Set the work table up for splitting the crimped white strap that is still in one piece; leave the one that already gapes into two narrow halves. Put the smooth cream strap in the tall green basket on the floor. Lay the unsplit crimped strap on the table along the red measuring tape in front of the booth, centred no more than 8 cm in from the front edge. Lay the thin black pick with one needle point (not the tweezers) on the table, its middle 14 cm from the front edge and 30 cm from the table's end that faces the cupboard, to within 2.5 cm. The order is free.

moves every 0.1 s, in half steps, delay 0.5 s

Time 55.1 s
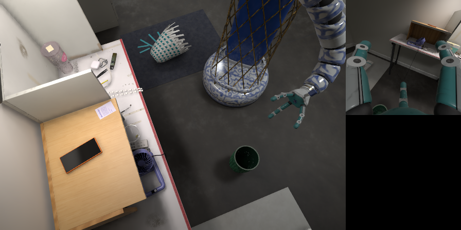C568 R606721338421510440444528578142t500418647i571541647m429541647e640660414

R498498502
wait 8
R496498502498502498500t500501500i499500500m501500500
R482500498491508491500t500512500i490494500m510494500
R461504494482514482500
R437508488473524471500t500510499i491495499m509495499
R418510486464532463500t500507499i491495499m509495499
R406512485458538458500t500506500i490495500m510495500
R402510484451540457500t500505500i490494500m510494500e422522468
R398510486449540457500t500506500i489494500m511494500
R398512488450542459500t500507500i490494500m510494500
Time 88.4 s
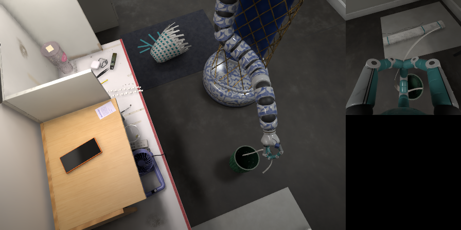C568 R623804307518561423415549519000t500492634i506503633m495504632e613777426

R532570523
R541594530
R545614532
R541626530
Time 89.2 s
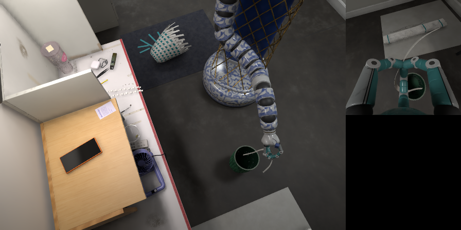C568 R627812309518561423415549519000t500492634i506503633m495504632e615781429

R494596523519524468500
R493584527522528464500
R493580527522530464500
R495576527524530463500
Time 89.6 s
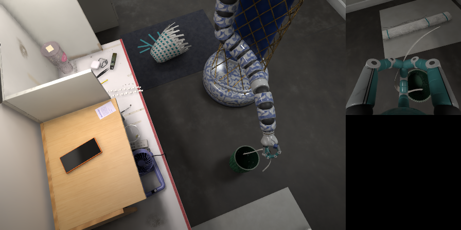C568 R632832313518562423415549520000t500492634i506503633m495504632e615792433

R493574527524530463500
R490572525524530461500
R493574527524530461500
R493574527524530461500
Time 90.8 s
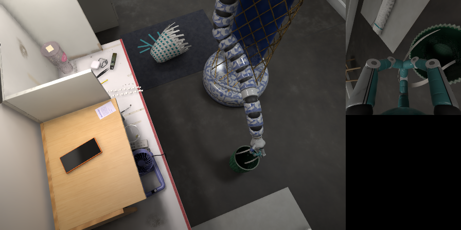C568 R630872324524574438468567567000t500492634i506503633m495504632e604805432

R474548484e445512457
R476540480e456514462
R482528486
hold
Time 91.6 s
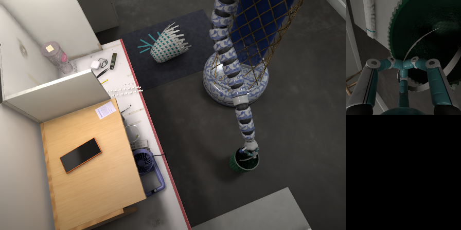C568 R627891326531576444498560580000t500492634i506503633m495504632e590811426

hold
hold
R502500502
hold
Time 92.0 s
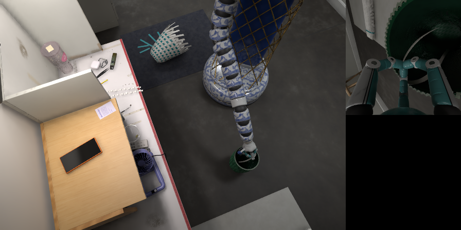C568 R625893325532576443498560580000t500492634i506503633m495504632e588812424

hold
R502498500
hold
hold
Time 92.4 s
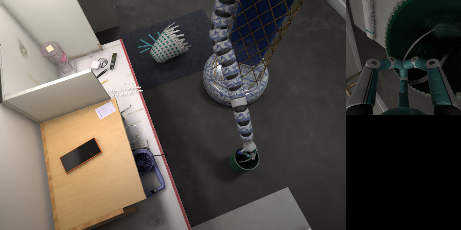C568 R625893325532576444498560580000t500492634i506503633m495504632e588812424

hold
hold
hold
hold
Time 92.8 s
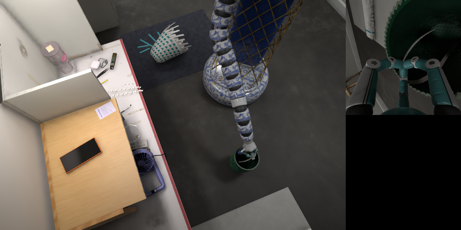C568 R625893325532576444498560580000t500492634i506503633m495504632e588812424

hold
hold
hold
hold
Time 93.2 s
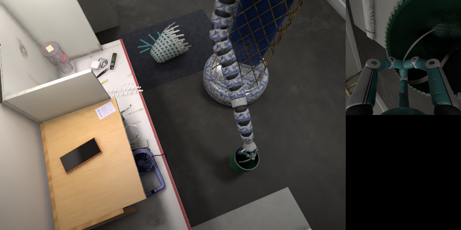C568 R625893325532576444498560580000t500492634i506503633m495504632e588812423

hold
Rt500504496i495498496m504497497
Rt500498498i501501498m498500499
Rt500492499i507505499m492504500
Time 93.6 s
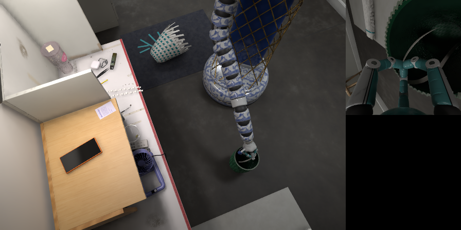C568 R625893325532576444498560580000t500492634i506503633m495504632e588812423

Rt500490499i510506500m489505500
Rt500491500
Rt500496500
hold
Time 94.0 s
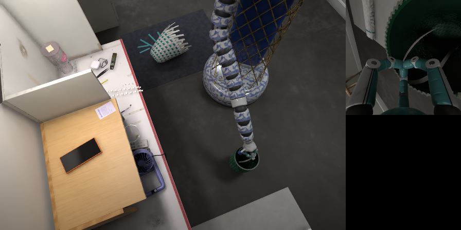C568 R625893325532576444498560580000t500492634i506503633m495504632e588812423

hold
R498492502
R493474507
R487452511
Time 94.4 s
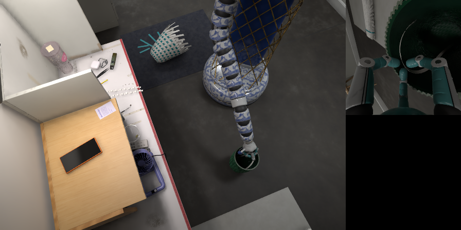C568 R625893325532576444498560580019t500482632i515509632m485508632e588812423

R481432516500500502500
R478418516498498504500
R479410516495494511500
R481404512490490517500
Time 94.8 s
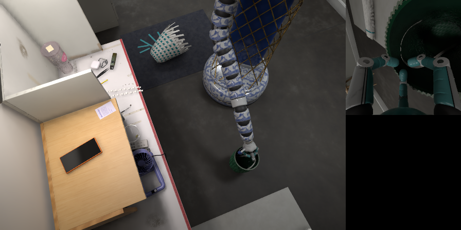C568 R625893325532576444498560580022t500481633i516510633m484509632e588812424

R489408513484484526500
R495406507481480532500
R498406502479476536500
R500406500478474538500e543484528
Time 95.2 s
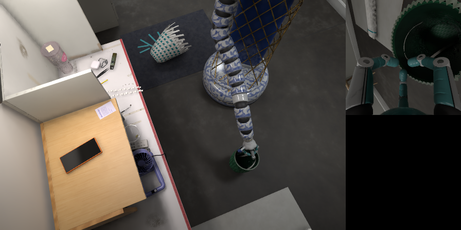C568 R623885327532577444498560580022t500481633i517510633m483509632e593812430

R502408502478474538500
R502410502478476536500
R504418502479478534500
R502428500483482530500
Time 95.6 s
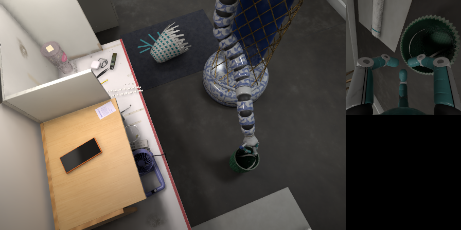C568 R621871329528576441485564575022t500481633i517510633m483509632e601808437

R502446502486484523500
R502462500490490517500
R500476500
hold
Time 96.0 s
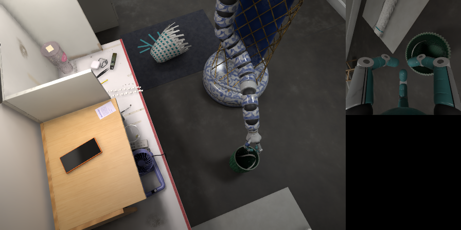C568 R621857329522574436463567564022t500481633i517510633m483509632e608806441

hold
hold
hold
R500498502500498500500
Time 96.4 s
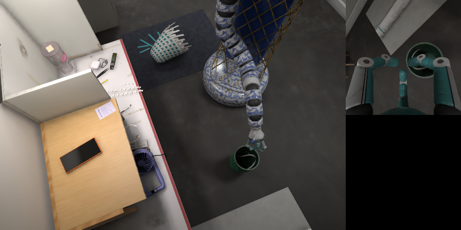C568 R621847329518571432448566555022t500481633i517510633m483509632e611804443

R500492502e496494498
R500482500e496484498
R500468500500500500500e498470498
R502456500e500458498
R502444502e502448500
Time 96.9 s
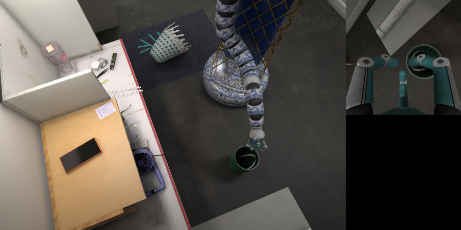C568 R621846329517570431447565554022t500481633i517510633m483509632e612804444

R502432502e502440498
R500432502e502438500
R500434500e500440498
R500440500e500442498
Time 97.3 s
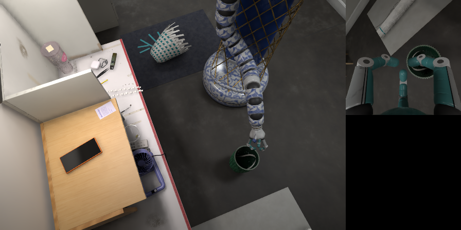C568 R621843329517571431446565553022t500481633i517510633m483509632e611802443

R500440500e500442498
R500440502e500442500
R500442502e500442500
R500440502e500442500
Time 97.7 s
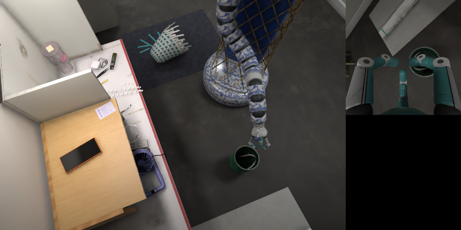C568 R621833329517571431446565553022t500481633i517510633m483509632e611793443

R500442500e500442498
R500442500e498444498
R500442500e500442498
R500442502e498444500
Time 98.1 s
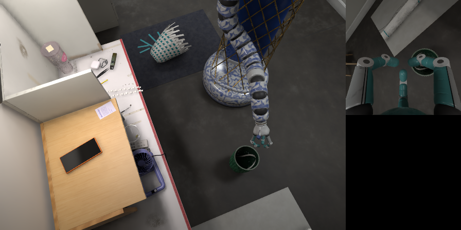C568 R621824329517571431446565553022t500481633i517510633m483509632e612784443

R500440502e500442500
R500442502e498444500
R500440502e500442500
R500440502e500442498
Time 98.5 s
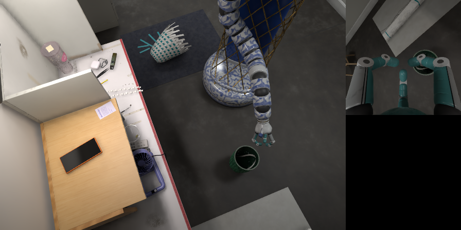C568 R621815329517571431446565553022t500481633i517510633m483509632e612776443

R500440502e500442498
R500440500e500442498
R500442500e500444498
R500446500e498446498
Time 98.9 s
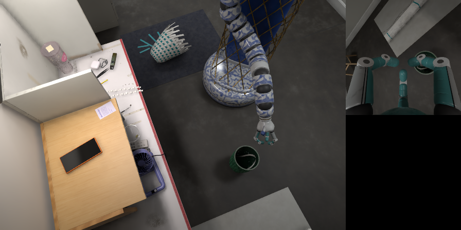C568 R621807329517571431446565553022t500481633i517510633m483509632e612767443

R500444502e498446500
R500442502e498444500
R500444502e498444500
R500450502e498446500
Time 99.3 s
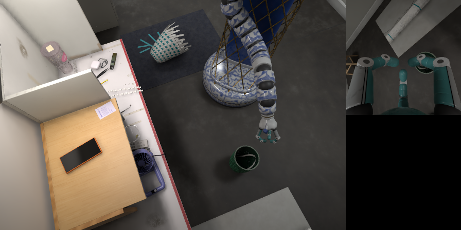C568 R621798329517571431446565553022t500481633i517510633m483509632e612758443

R500462502e496456500
R500474502
hold
R500494502
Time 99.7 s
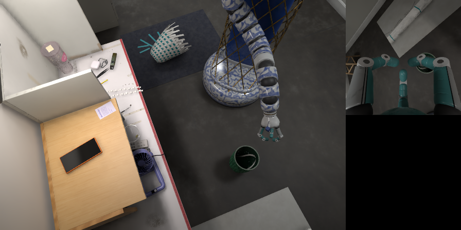C568 R621790329517571431446565553022t500481633i517510633m483509632e611749443

hold
hold
R480490504500500504500t500499500i501500500m499501500
R458482506501500506500
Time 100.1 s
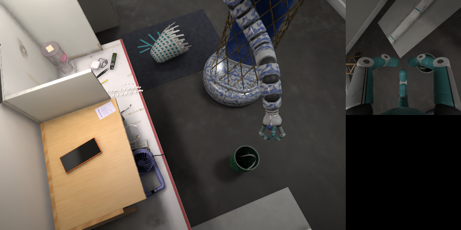C568 R621784329517571431446565553022t500481633i517510633m483509632e611742443

R425472512501498512500
R399464514500498516500
R375456518500498520500
R361452520500498522500
R355450520502498524500
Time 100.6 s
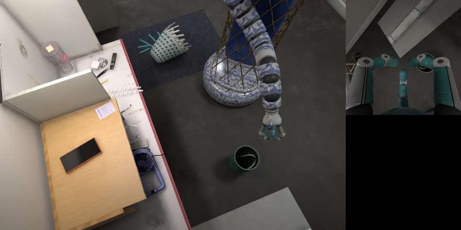C568 R620783329517571431446565554023t500481633i517510633m483510632e611742444

R353448521502498524500e428502487
R351448519503498526500
R351446521501498526500
R351446519501498526500
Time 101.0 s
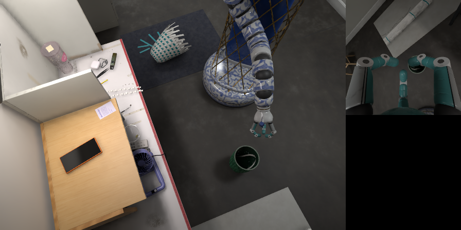C568 R604778331512572432440560553024t500480633i517509633m482510632e607741444

R353448521502498524500
R351446519502498524500
R349448519502498524500e406494481
R351450521503498526500e404494485
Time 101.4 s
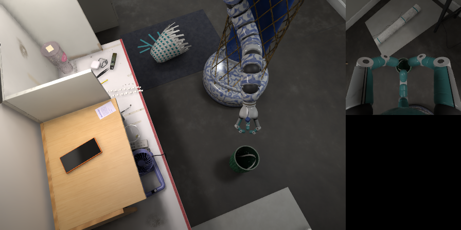C568 R582770334504573432433552552024t500480633i517509633m482510632e597742443

R351448521500498524500e402492488
R354448523500498524500e402490488
R354450523500498524500e402488490
R356450522502498524500e400486490
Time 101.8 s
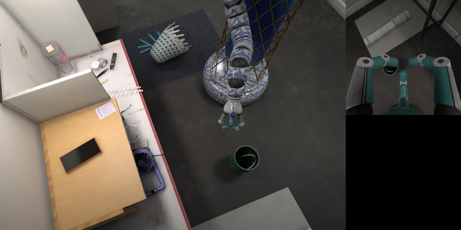C568 R559763338496574433426543552024t500480633i517509633m482510632e585741441

R354450523502498524500
R354452529502500524500
R355456537504502522500
R358460546506504520500
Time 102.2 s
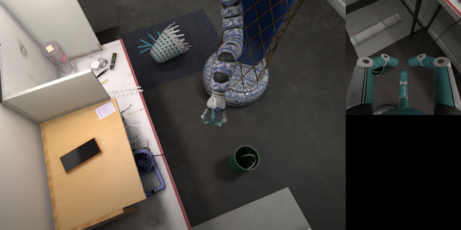C568 R536755341487573433420533551024t500480633i517510633m482510632e570740439

R361464556508508517500
R366470568510512515500e413486519
R371474579512516515500e418488526
R378482591513518511500
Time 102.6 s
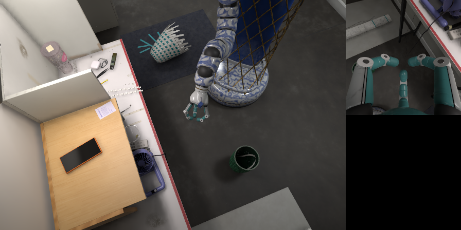C568 R513748344479572434416522550024t500480633i517510633m482510632e555738437

R385486598513520509500
R386490604515524507500
R388492606515524507500
R390496607517526506500
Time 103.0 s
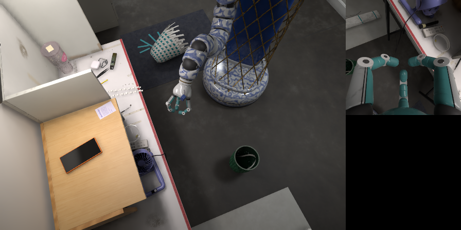C568 R491743353470572438417512554024t500480633i517510633m482510632e541735439

R392498609517526506500e433490535
R390498605519526504500e429488533
R386500602519526504500
R380506590518526500500
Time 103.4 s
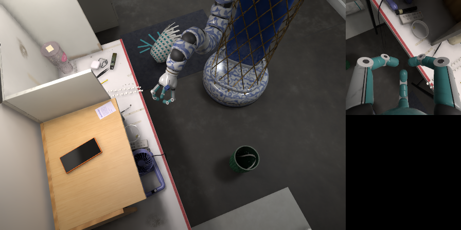C568 R473741368460574446423505563024t500480633i517510633m482510632e530734444

R377514579520526498500
R373522561520526496500
R374526543518526494500
R378530526517524492500
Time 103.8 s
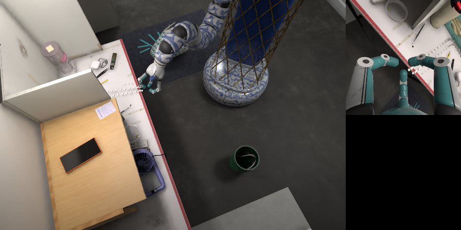C568 R455741385452577458432497573024t500480633i517510633m482510632e521733450

R385532515515522490500
R406528507513518491500
R428518503
R458512502504508498500
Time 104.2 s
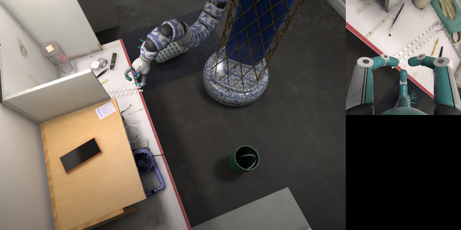C568 R436744397449582474442490581024t500480633i517509633m482510632e508730452

hold
hold
hold
hold
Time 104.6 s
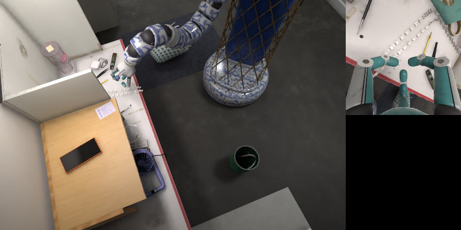C568 R418750400451586487451486586024t500480633i517509633m482510632e495724447

hold
hold
R502496498
hold
hold
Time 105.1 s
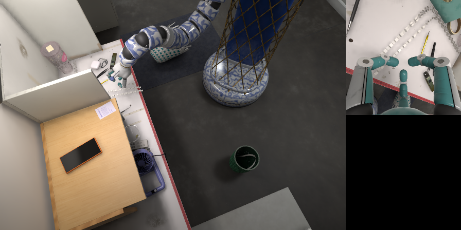C568 R414751401451587489453485587024t500480633i517509633m482510632e492723445

R504496500
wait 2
R498502500501504494500
R494508499501510488500
R488514497500516480500
R485520495499522474500
R483522496499524470500
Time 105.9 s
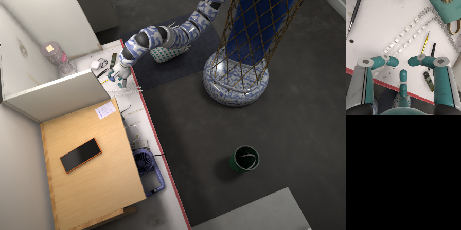C568 R414750400451587489453485587024t500480633i517509633m482510632e492723445

R483524494499526466500
R481522494499528466500
R483526496499528466500
R481520494499528468500
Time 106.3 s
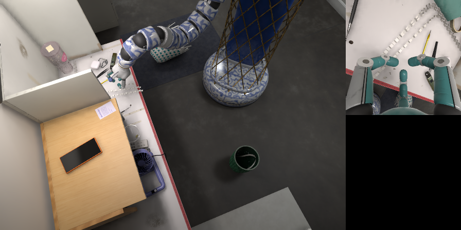C568 R413752400455589491456487589024t500480633i517509633m482510632e490721443

R483524496499526468500
R485524495499524472500
R490526497498518476500
R494532501498512484500
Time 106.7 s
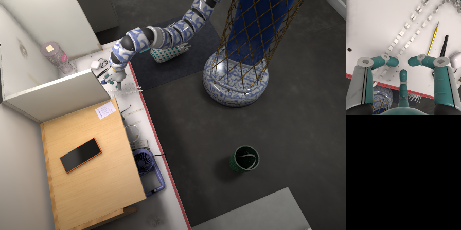C568 R411756399468595495465493594024t500480633i517510633m482510632e481713439

R496532500
R500534500
R502530500
hold
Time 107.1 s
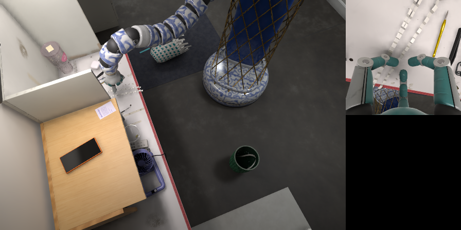C568 R408761398486599499480498598024t500480633i517510633m482510632e470704437

R504510502
hold
R502500502
hold
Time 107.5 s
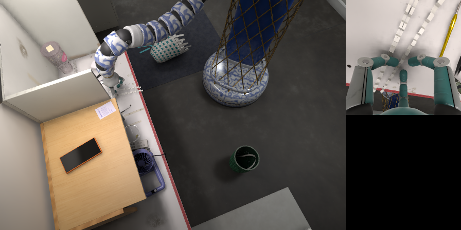C568 R407766398493600499485500599024t500480633i517510633m482510632e465702437

hold
hold
Rt500505500i495498500m504498501
hold
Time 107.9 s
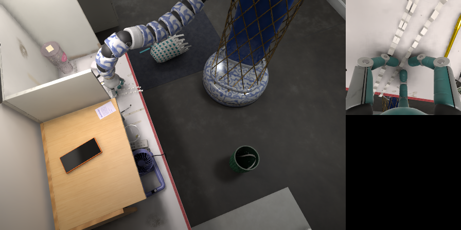C568 R407769398493600499486500599024t500480633i517510633m482510632e465704438

Rt500505500i495498500m504498500
Rt500504500i495497500m504497500
Rt500504500i495497500m504497500
Rt500504500i495497499m504497500
Rt500504500i495497499m504498500
Rt500505500i494496499m505497500
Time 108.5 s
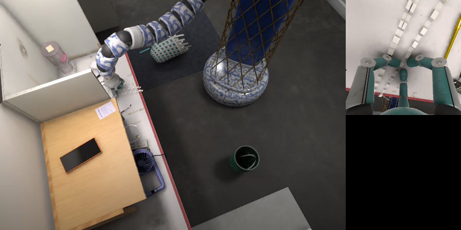C568 R407769398493600499486500599016t500485633i514508633m486509633e465704438

Rt500500499i498499498
Rt500502499i495496496m504497497
Rt500504498i492495494m507496494
Ri494496496
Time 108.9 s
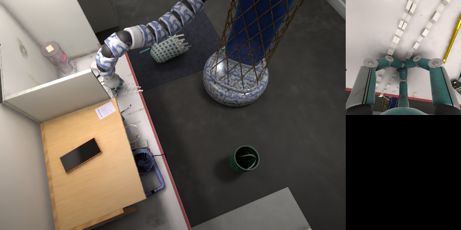C568 R407769398493600499486500599008t500488633i510506634m489506633e465704438

Rm504498497
hold
R502496502
R502488502
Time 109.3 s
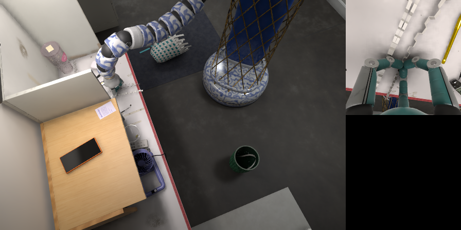C568 R407769398493600499486500599001t500491632i507504632m493504633e465704438

R502478502498500502500
R502468500497500506500
R504462500495500513500
R502456500494500519500
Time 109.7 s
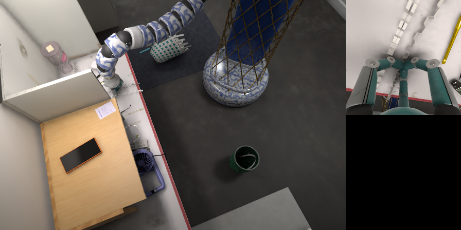C568 R407769398493600499486500599000t500492632i506504632m493505632e465704438

R502452500492500523500
R498442500493498527500
R494430503493494531500
R486412503495492535500
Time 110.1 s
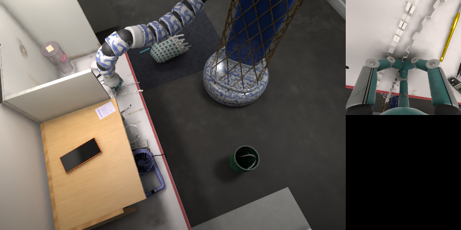C568 R407766398492600498486501599000t500491632i505504632m494505632e466704438

R482396502496488537500
R480384502496484537500
R480382506495480535500
R481376512495476531500
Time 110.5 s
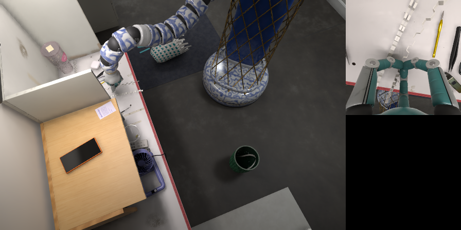C568 R407759398480598494485503599000t500491632i505504632m494505632e472707439

R485376516497474526500
R490390517496474519500e499466506
R492410519497476514500e507466491
R496428519499480510500e512466481
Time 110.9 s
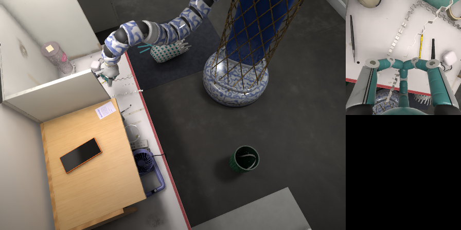C568 R404744398463592489478502597000t500491632i505504632m493505632e477708440

R496434519499482508500e515466484
R502436522499478510500e517468490
R505436534501470514500e524474500
R513448545504464518500e533486507
